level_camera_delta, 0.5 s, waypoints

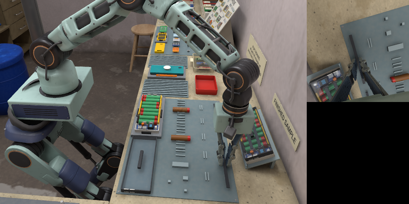R 207 591 557, 0 100 -1, -100 0 9, 8. Camera 1421, 0 57 82, 100 1 0

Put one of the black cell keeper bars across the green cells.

R499490501500500500492
